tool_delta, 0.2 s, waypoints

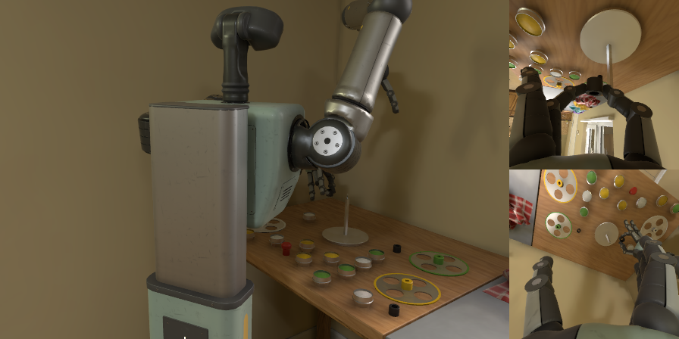R 361 93 1313, 0 100 0, -91 0 42, 126, tips 0 -75 145, 23 74 147, 0 74 147, -23 74 147. L 274 402 1458, 44 83 -35, 62 1 78, 19, tips 0 20 144, 23 -88 141, 0 -17 146, -23 -88 141. Base. Camera 582, 0 22 98, 100 -1 0

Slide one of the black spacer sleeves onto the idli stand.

R500500500500500500500 L462523501492500488485t500492498i500495496m500512496r500495496 B500500500
